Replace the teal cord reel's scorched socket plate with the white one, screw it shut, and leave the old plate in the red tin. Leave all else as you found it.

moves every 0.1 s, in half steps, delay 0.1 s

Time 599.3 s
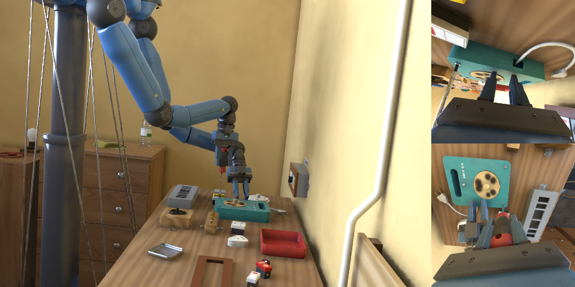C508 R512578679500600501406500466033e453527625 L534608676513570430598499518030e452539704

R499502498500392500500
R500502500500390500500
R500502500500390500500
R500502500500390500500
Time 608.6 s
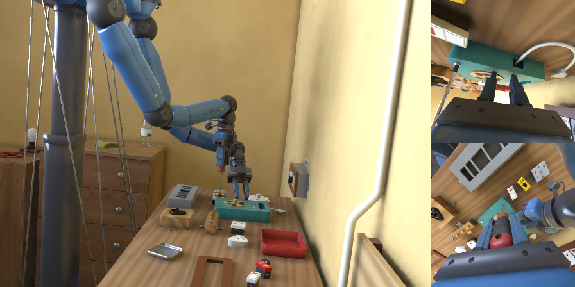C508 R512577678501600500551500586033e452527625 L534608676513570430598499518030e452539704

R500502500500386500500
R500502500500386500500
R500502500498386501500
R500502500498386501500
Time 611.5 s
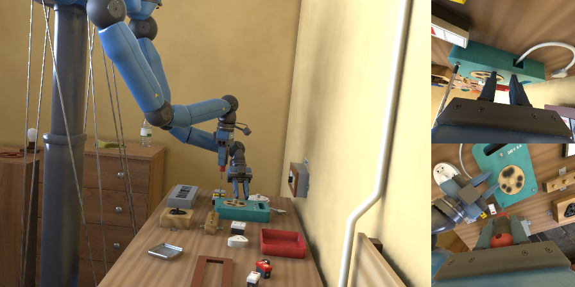C508 R512577679499600501463500407033e453527625 L534608676513570430598499518030e452539704

R500500500500614500500
R502500499500612500500
R500500500500612500500
R500500500500614500500
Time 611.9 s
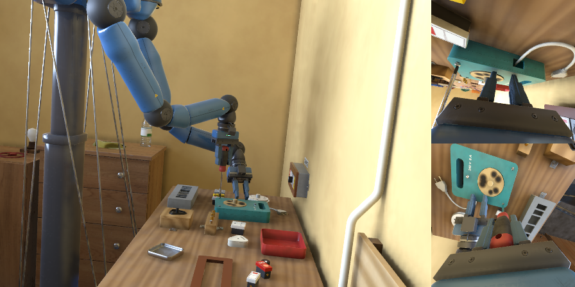C508 R512577678500600501405501468033e453527625 L534608676513570430598499518030e452539704

R500500500501614502500
R500500500501614502500
R500500500500612500500
R500500500500612500500
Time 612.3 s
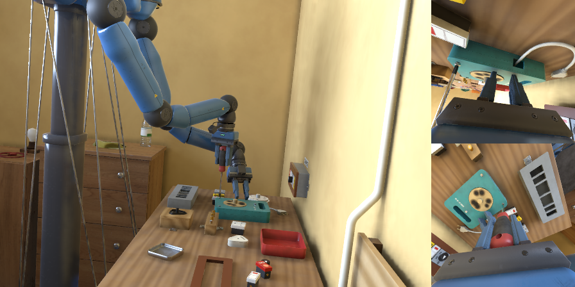C508 R512577678501600501415500552033e452528625 L534608676513570430598499518030e452539704

R500498500500614500500
R502498499500614500500
R502500499500612500500
R500500500500612500500
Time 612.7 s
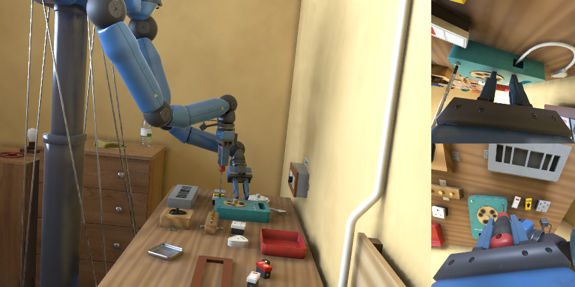C508 R512577678501600500474500597033e452528625 L534608676513570430598499518030e452539704

R500500500500614500500
R500498500500614500500
R500498500500612500500
R500500500500606500500
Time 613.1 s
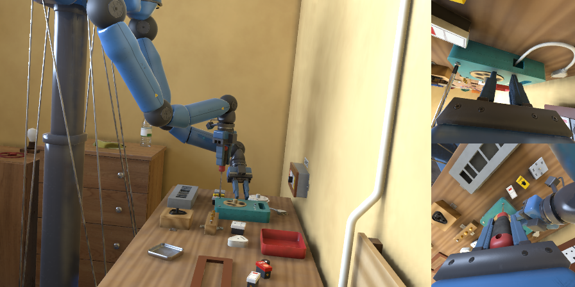C508 R512577678501600499566500576033e452527626 L534608676513570430598499518030e452539704

R500504500500566500500
R500506500500514500500
R500504500500454500500
R500502500500408500500
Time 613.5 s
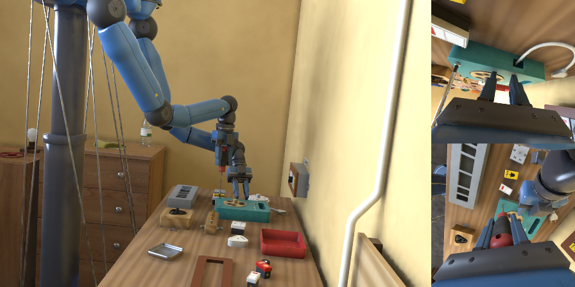C508 R512577678501600499586500550033e453527626 L534608676513570430598499518030e452539704

R500502500500390500500
R500502500500388500500
R500502500500388500500
R500502500500386500500
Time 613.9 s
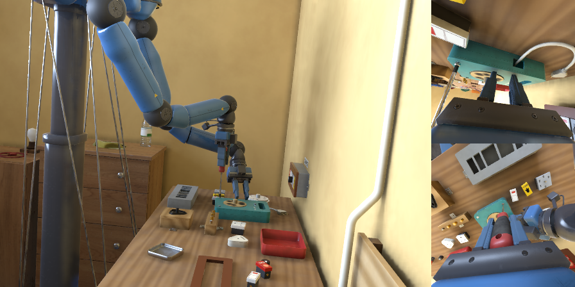C508 R512577679502600500532500595033e452527625 L534608676513570430598499518030e452539704

R500502500498386501500
R500502500498386501500
R500502500500386500500
R499502498500386500500
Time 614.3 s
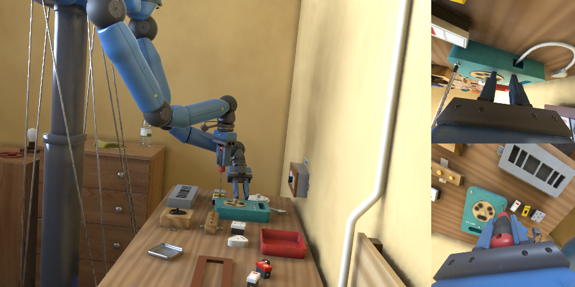C508 R512577679501600501439500579033e452528625 L534608676513570430598499518030e452539704

R500502500500388500500
R500502500498388501500
R500502500498386501500
R500502500500386500500
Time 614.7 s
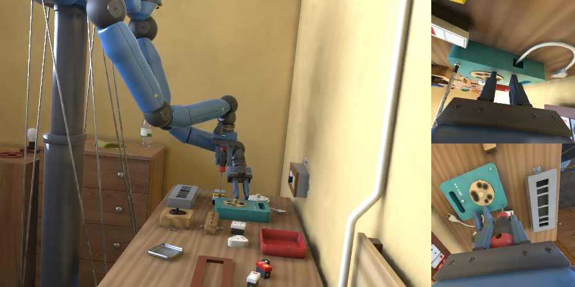C508 R512577679500600501401500516033e452527625 L534608676513570430598499518030e452539704

R499502498500386500500
R499502498500388500500
R500502500500388500500
R500502500500386500500
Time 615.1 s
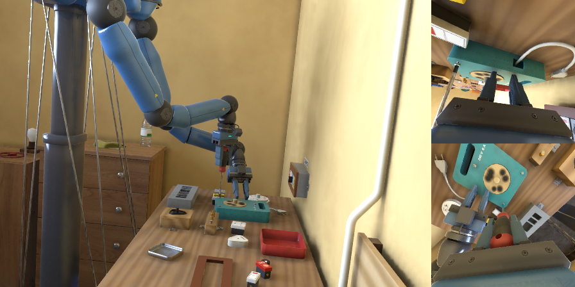C508 R512577679499600501432500427033e453527625 L534608676513570430598499518030e452539704

R500502500500386500500
R500502500500386500500
R500502500500388500500
R500502500500394500500
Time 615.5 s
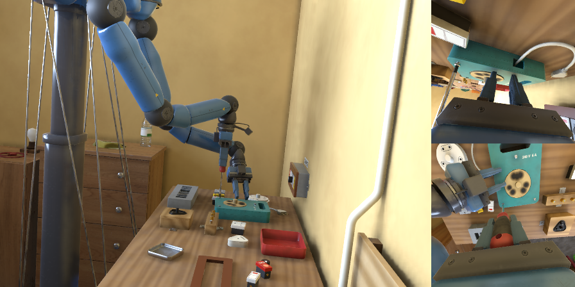C508 R512577679499600500502500400033e453527626 L534608676513570430598499518030e452539704

R500502500500434500500
R500502500500478500500
hold
hold
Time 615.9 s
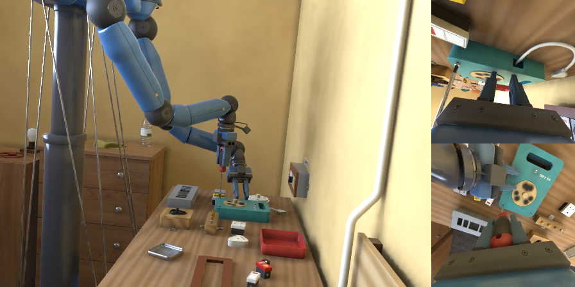C508 R512577678499600500550500414033e453527626 L534608676513570430598499518030e452539704

R500498500
R500496500500508500500
R500496500500548500500
R500496500500592500500
R500498500500610500500
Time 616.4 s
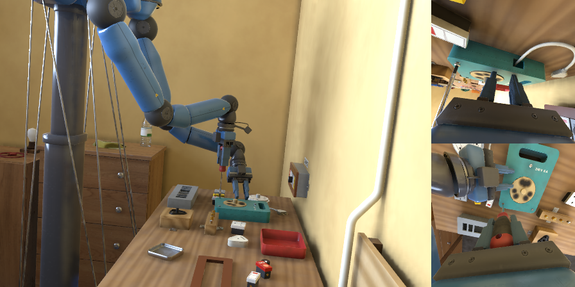C508 R512577678499600500536500407033e453527626 L534608676513570430598499518030e452539704

R501498502500612500500
R503498501500614500500
R503498501500614500500
R500500500500612500500
